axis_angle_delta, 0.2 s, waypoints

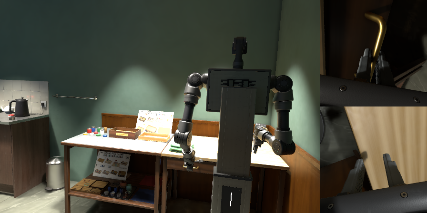R 394 -196 906, 38 6 -92, 93 0 38, 34. L 350 292 710, 76 2 -64, -64 -2 -77, 10. Base. Camera -1437 104 1423, 96 25 -12, 26 -97 3

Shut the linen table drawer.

right position: 0.1 0.0 0.0
left position: 0.5 -0.1 -0.1; rotation: 0.34 0.12 -0.93 0.3; gripper: 0.6
